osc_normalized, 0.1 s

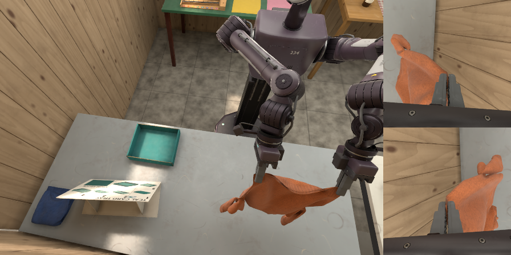R 725 -106 592, 61 0 -79, -79 -1 -61, 3. L 721 129 591, 61 1 -79, 79 1 61, 3. Base. Camera 924 -258 1231, -46 -11 -88, -18 98 -3

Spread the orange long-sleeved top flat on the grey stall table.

[0.076, -0.001, 0.010, -0.002, -0.059, 0.002, 1.00, 0.073, 0.006, 0.003, 0.003, -0.051, -0.002, 1.00, 0.000, 0.000, 0.000]
